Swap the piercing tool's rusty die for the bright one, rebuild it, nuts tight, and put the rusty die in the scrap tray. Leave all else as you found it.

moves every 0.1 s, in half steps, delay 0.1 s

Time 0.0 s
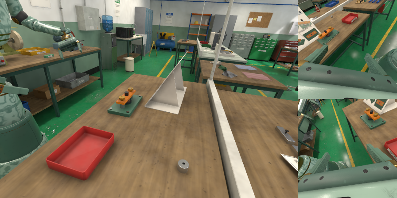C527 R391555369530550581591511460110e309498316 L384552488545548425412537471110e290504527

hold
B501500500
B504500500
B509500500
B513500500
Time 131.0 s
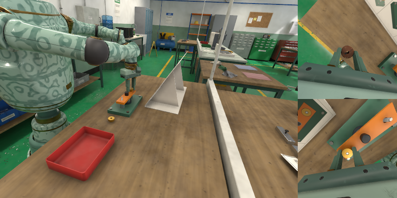C527 R481588449500600500425500434028e458524381 L471573520532594510530500404035e401519564

R497502501500614500500
R497502501500614500500
R496502500500606500500
R496502500500570500500
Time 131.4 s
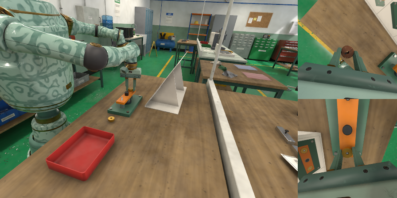C527 R481588450500600500401500511029e457529381 L471573520532594510530500404035e401519564

hold
R496500500499506502500
hold
hold
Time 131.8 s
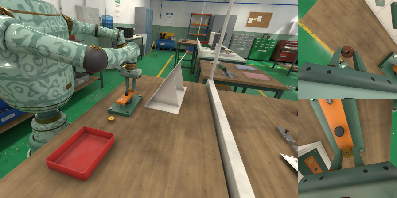C527 R481588449500600500405500532029e456530381 L471573520532594510530500404035e401519564

R497500501500532500500
R497500501500560500500
R496500500500546500500
R496500500500518500500
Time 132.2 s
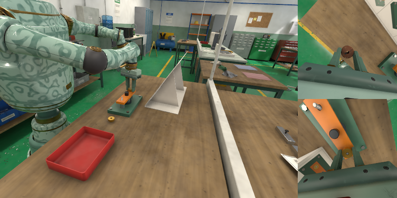C527 R481588450500600500416500555029e456532381 L471573520532594510530500404035e401519564

hold
hold
R498498499500500500500
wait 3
R498498499500500500516
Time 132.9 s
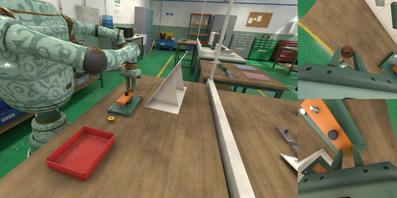C527 R481588449500600500418500557028e456532381 L471573520532594510530500404035e401519564

hold
hold
R499494502
R497486501
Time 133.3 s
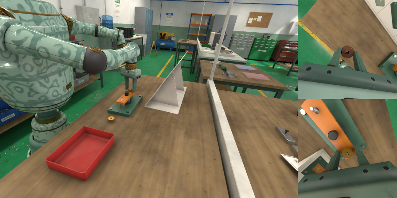C527 R480588449500600500418500558044e456532381 L471573520532594510530500404035e401519564

R496476495500492500500
R494466487500480500500
R490468473500458500500
R487474460499434502500
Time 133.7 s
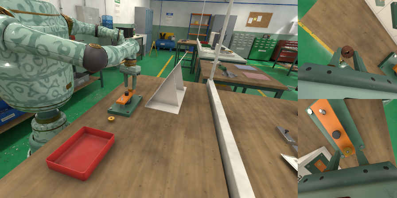C527 R480583448500600500412500548044e457529379 L471573520532594510530500404035e401519564

R484482449501416503500
R480488444501408503500
R479492441499402502500
R479496441499400502503
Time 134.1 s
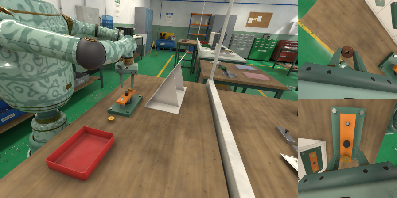C527 R476579437500600500401500487044e458523367 L471573520532594510530500404035e401519564

R480502439501400503500
R480504439502402501500
R479504438500400500500
R479504441499400502500
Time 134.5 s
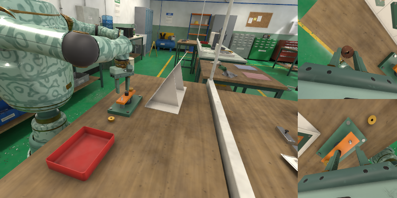C527 R473580424500600501436501423047e458518354 L471573520532594510530500404035e401519564

R479506441499402502500
R479506441499402502503
R481508442500400500500
R482514445501400503500
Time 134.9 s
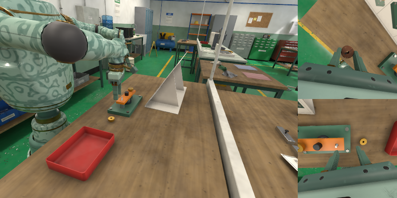C527 R469581411500600500505500400050e455513342 L471573520532594510530500404035e401519564

R481522449501400503500
R485532456500402500500
R488536462500410500500
R489536468499418502500
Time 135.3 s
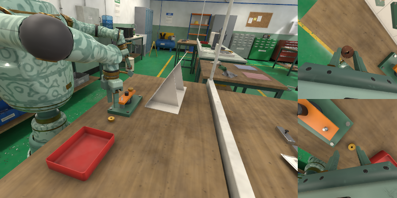C527 R465587400500600500571500430050e451510333 L471573520532594510530500404035e401519564

R491528476499438502500
R495520485500460500500
R497510493500480500500
hold
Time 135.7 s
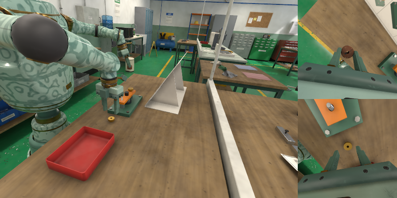C527 R464593396500600500593500463050e449510330 L471573520532594510530500404035e401519564

R500498500
hold
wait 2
R500508500500500500497
R500518500500500500494
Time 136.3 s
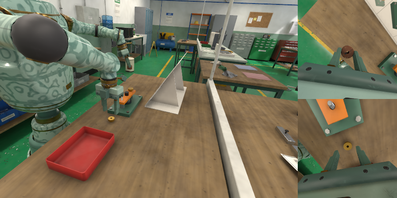C527 R464593396500600500593500464050e449510330 L471573520532594510530500404035e401519564

R501530498
R501534498
R499532497
R498528499
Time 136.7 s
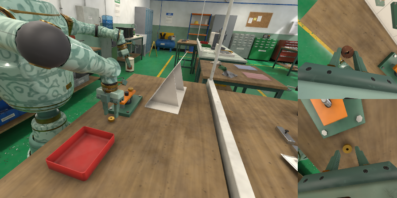C527 R465599396500600499593500464044e449514331 L471573520532594510530500404035e401519564

R498520499
R500512500
R500504500
hold
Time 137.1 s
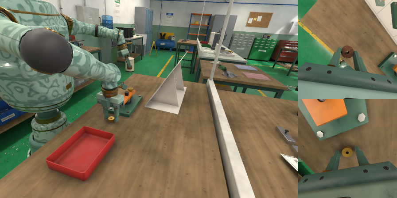C527 R465603396500600499593500464044e450517332 L471573520532594510530500404035e401519564

hold
R500498500501500498478
hold
R498500499500500500500
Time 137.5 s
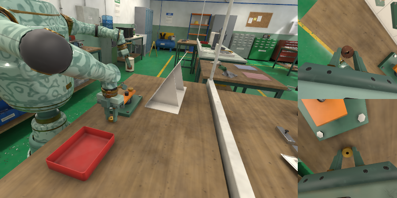C527 R465603396500600500593500464029e450517332 L471573520532594510530500404035e401519564

hold
R498494499500500500493
R498488499
R499474502500494500500
R499458502500482500500
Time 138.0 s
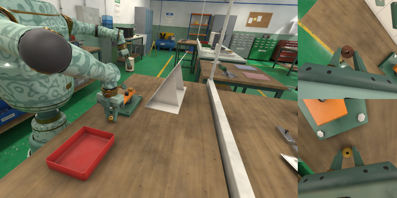C527 R465602396500600500593500464029e449516332 L471573520532594510530500404035e401519564

R500448504500464500500
R501442505499442502500
R500442507501424503500
R502440508502410501500
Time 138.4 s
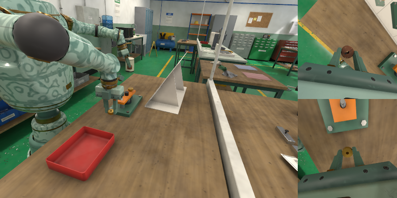C527 R465592396500600500600500490029e450508331 L471573520532594510530500404035e401519564

R504446512502402501500
R506454517499400502500
R510464527499402502500
R514474539500400500500
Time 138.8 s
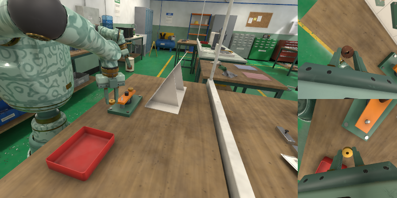C527 R466581399500600500582500557029e450498334 L471573520532594510530500404035e401519564

R516482547502400501500
R519488551502400501500
R520492552500400500500
R519496551501402498500
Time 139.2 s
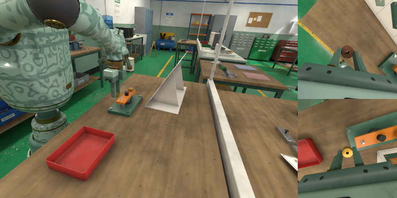C527 R469577409499600500521500598029e453493344 L471573520532594510530500404035e401519564

R516502547502408501500
R514510539500420500500
R508518526500442500500
R503520514501466498500
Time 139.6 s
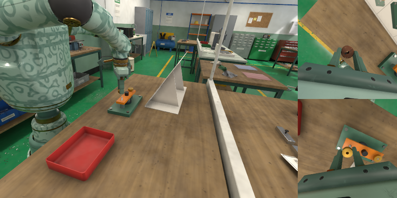C527 R472578419500600500456500590029e456492355 L471573520532594510530500404035e401519564

R501518505501484498500
R500512500500494500500
hold
hold
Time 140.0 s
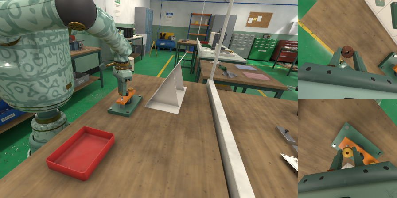C527 R473582421500600500441500581029e457495357 L471573520532594510530500404035e401519564

hold
R498500499
hold
R498502499
R498504499
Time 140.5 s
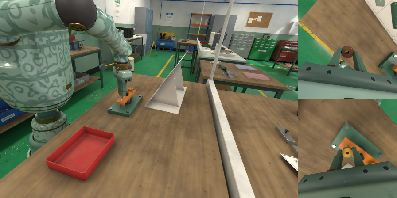C527 R473582421500600500441500581029e457495357 L471573520532594510530500404035e401519564

R498508499
R498510499
R500510500
R500510500
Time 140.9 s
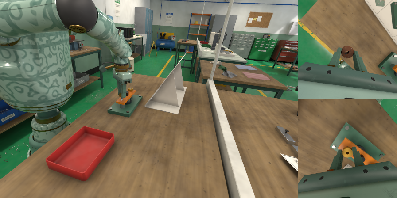C527 R473584420500600500441500581029e458496357 L471573520532594510530500404035e401519564

R500510500
R500510500
R500510500
R500510500
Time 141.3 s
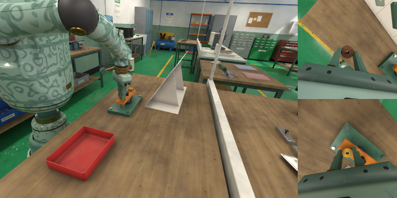C527 R473586420499600500441500581029e458498358 L471573520532594510530500404035e401519564

R500498500
hold
hold
hold
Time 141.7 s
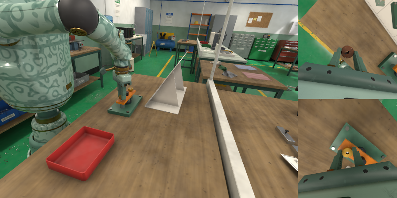C527 R473586420500600500441500581029e458498358 L471573520532594510530500404035e401519564

hold
hold
R500500500501546498490
R500502500501594498500
R500502500501610498500
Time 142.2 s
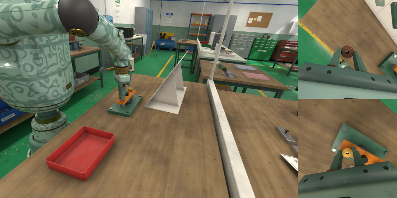C527 R473586420500600500461500592029e458498357 L471573520532594510530500404035e401519564

R500502500500614500500
R500502500498612499500
R500502500498614499500
R500502500498612499500
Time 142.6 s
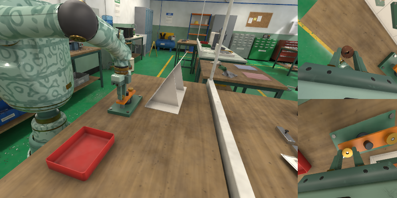C527 R473586421500600500543500590029e458501356 L471573520532594510530500404035e401519564

R500502500498614499500
R498502499498614499500
R498502499501614498500
R498502499501612498500
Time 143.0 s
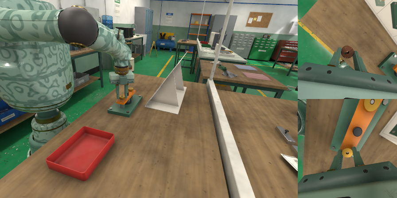C527 R473586421500600500596500528029e458505355 L471573520532594510530500404035e401519564

R498502499498614499500
R498502499498612499500
R498502499498614499500
R498502499499612497500
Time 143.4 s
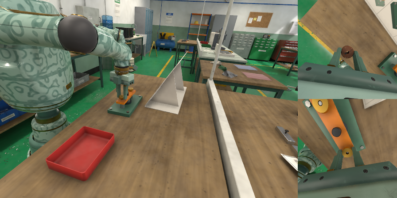C527 R473586421500600500584500447029e458509353 L471573520532594510530500404035e401519564

R497502498499614497500
R497502498498614499500
R497502498498614499500
R496502500498614499500
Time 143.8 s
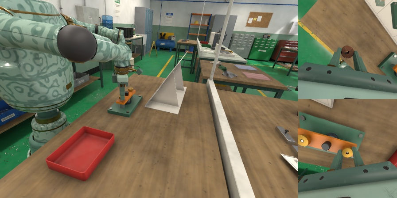C527 R473586421500600500516500401029e457514351 L471573520532594510530500404035e401519564

R496502500500614500500
R496502500500614500500
R496502500499612502500
R496502500500612500500
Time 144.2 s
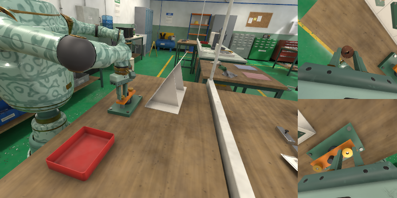C527 R473586420501600500445501416029e456520350 L471573520532594510530500404035e401519564

R496502500500614500500
R497504501500614500500
R497504501500606500500
R497504501500566500500
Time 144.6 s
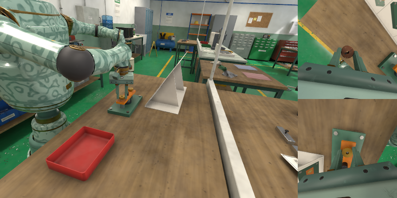C527 R473586420500600500400500496029e455527350 L471573520532594510530500404035e401519564

R497504501500516500510
R497504501500454500508
R497502501500404500500
R498498499501384503500
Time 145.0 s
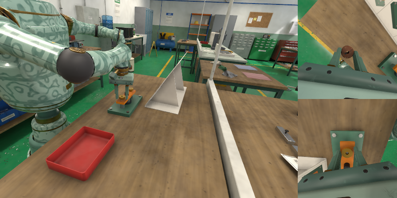C527 R473587420500600500400500491037e455528350 L471573520532594510530500404035e401519564

R498498499501378503500
R500498500502380501500
R500498500500378500500
R498498499500382500500
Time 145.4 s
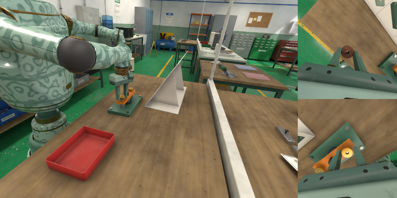C527 R473587421500600500446500416037e456521350 L471573520532594510530500404035e401519564

R498498499502380501500
R500500500502380501500
R500500500502380501500
R500498500500380500500
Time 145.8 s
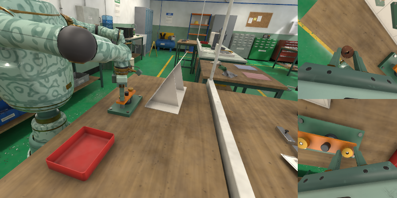C527 R473587420500600500532500405037e457515351 L471573520532594510530500404035e401519564

R500498500500382500500
R500498500502380501500
R498498499501378503500
R498498499499380502500
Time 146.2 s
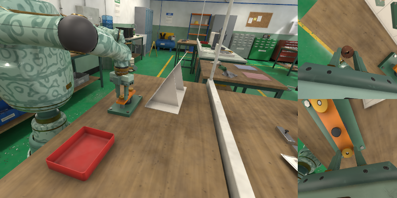C527 R473587420500600500594500466037e458509353 L471573520532594510530500404035e401519564

R500498500500382500500
R500498500502380501500
R498498499501380503500
R498498499501380503500
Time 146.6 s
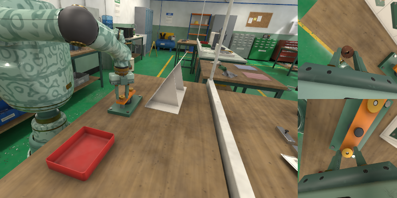C527 R473587420500600500586500552037e458504355 L471573520532594510530500404035e401519564

R500500500502378501500
R500500500500380500500
R498498499500382500500
R498498499500382500500
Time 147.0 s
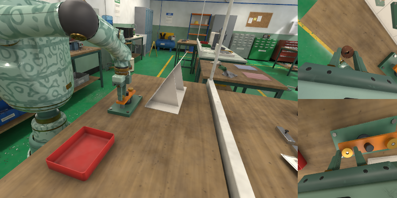C527 R473587420500600500512500599037e458500357 L471573520532594510530500404035e401519564

R500498500500388500500
R499498502499430502500
R500498500499482502482
R498500499500546500500
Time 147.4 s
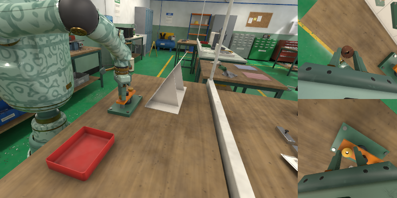C527 R473587421500600500450500587037e458498358 L471573520532594510530500404035e401519564

R498500499501596498500
R498500499500618500500
R498500499500620500500
R497500501498620499500
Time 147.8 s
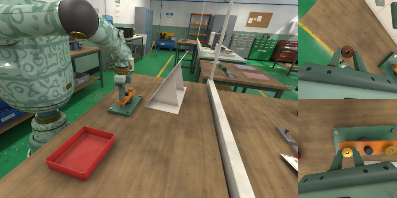C527 R473587420500600500517500599028e458500357 L471573520532594510530500404035e401519564

R497500501498620499500
R497500501501622498500e500526488
R497500501501620498500
R497500501500620500500
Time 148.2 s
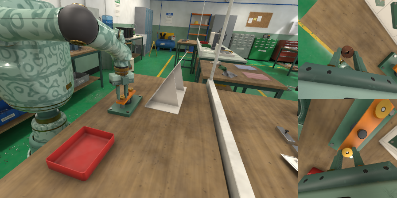C527 R473587420500600500588500548028e458504355 L471573520532594510530500404035e401519564

R497500501501618498500
R497500501499618497500
R499502502498620499500
R499502502500620500500
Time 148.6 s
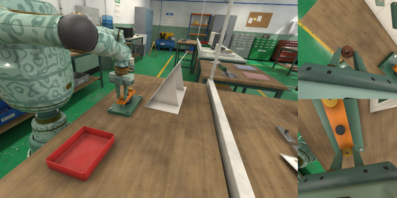C527 R473587420500600500592500462028e458508353 L471573520532594510530500404035e401519564

R499502502499620497500
R500502500499618497500
R500502500499622497500
R498502499498620499500
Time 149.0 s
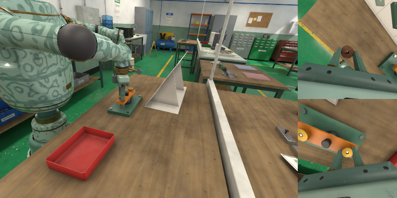C527 R473587420500600500528500404028e457514352 L471573520532594510530500404035e401519564

R498502499498620499500
R498502499498620499500
R498502499498620499500
R498502499500620500500
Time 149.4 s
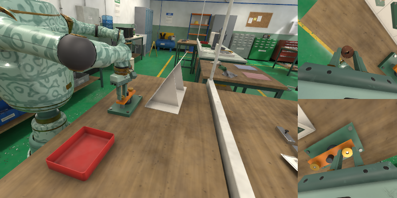C527 R473587421500600500442500419028e457520350 L471573520532594510530500404035e401519564

R498502499500620500500
R498502499498620499500
R498502499498612499500
R497502498500572500500
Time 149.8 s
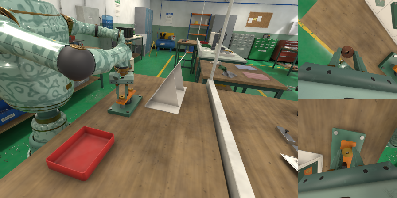C527 R473587421500600500400500494028e455526350 L471573520532594510530500404035e401519564

hold
R497502498500504500500
hold
hold
